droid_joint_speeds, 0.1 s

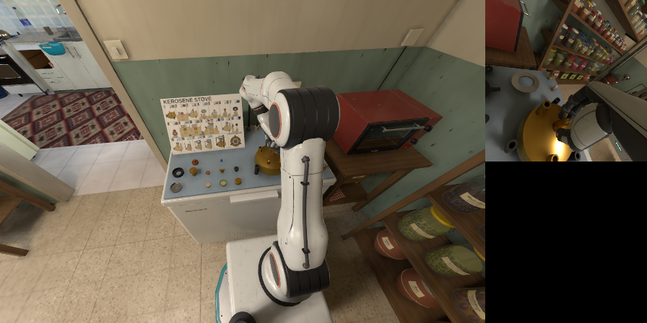R joints -2 26 89 -62 116 103, 559 -87 143, 0 1 -100, -72 -69 -1, 19, tips 22 45 177, 35 85 179, 9 85 178, -15 61 79, -31 59 72. Torso joints 496. Base. Head -8 50. Camera 19 145 708, 64 -9 -77, -14 -99 0

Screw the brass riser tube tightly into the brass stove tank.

[-0.18, -0.62, 0.88, -0.07, -1.37, -0.60, 0.71, 0.000, -0.012, 0.000, -0.007, 0.039, -0.002, 0.000, 0.023, 0.001, 0.000, -0.007, 0.038, 0.000, -0.012, 0.017, 0.000, 0.000, 0.000, 0.00, 0.00, 0.00]
